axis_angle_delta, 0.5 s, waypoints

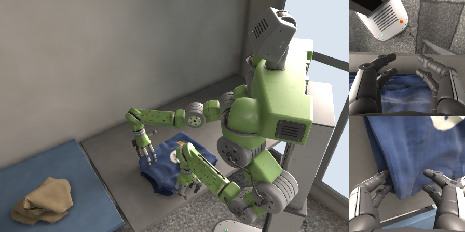R 578 -17 85, -26 16 -95, -81 50 31, 69, tips 18 -43 147, 18 43 146, -18 43 147, -18 -43 147. L 308 95 70, 0 0 -100, 53 85 0, 43, tips 18 29 146, 18 -30 147, -18 -30 147, -18 29 147. Base. Camera 15 808 1106, 34 -72 -60, -92 -38 -6

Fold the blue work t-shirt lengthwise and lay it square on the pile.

right position: 0.0 0.0 -0.1; rotation: 0.61 0.74 -0.26 0.2; gripper: 6.8; thumb: 0.0 0.1 -0.1; index: 0.0 0.0 0.0; middle: 0.0 0.0 0.0; ring: 0.0 0.0 0.0
left position: 0.0 0.0 -2.6; rotation: 0.05 -0.98 0.18 0.1; gripper: 4.3; thumb: 0.0 0.0 0.1; index: 0.0 0.0 0.0; middle: 0.0 0.0 0.0; ring: 0.0 0.0 0.0
base: 0.0 0.0 0.0
